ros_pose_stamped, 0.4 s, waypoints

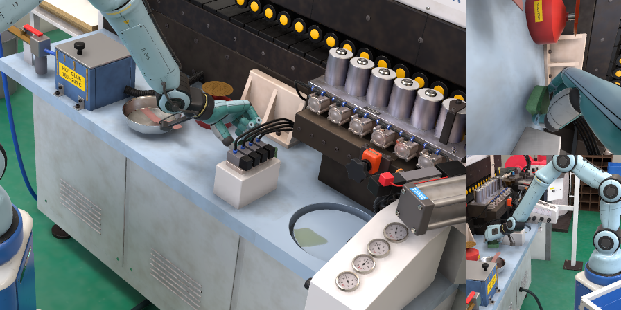R 825 335 686, 67 -31 -67, 42 91 0, 25, tips 18 26 148, 18 86 150, 8 51 85, -12 48 76, -26 47 68. Camera 652 -1227 1686, 7 84 -54, 99 -2 10
pose: {position: {x: 0.8247, y: 0.3347, z: 0.6857}, orientation: {x: 0.198, y: 0.892, z: -0.088, w: 0.398}}
gripper: {position: 0.0250}
thumb: {thumb_x: 0.0176, thumb_y: 0.0258, thumb_z: 0.1483}
index: {index_x: 0.0177, index_y: 0.0858, index_z: 0.1496}
middle: {middle_x: 0.0076, middle_y: 0.0514, middle_z: 0.0850}
ring: {ring_x: -0.0119, ring_y: 0.0480, ring_z: 0.0758}
little: {little_x: -0.0257, little_y: 0.0472, little_z: 0.0683}

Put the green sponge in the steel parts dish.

pose: {position: {x: 0.7690, y: 0.3390, z: 0.7476}, orientation: {x: 0.199, y: 0.892, z: -0.088, w: 0.397}}
gripper: {position: 0.0103}
thumb: {thumb_x: 0.0185, thumb_y: 0.0324, thumb_z: 0.1473}
index: {index_x: 0.0177, index_y: 0.0808, index_z: 0.1496}
middle: {middle_x: 0.0076, middle_y: 0.0514, middle_z: 0.0867}
ring: {ring_x: -0.0119, ring_y: 0.0480, ring_z: 0.0773}
little: {little_x: -0.0247, little_y: 0.0470, little_z: 0.0689}
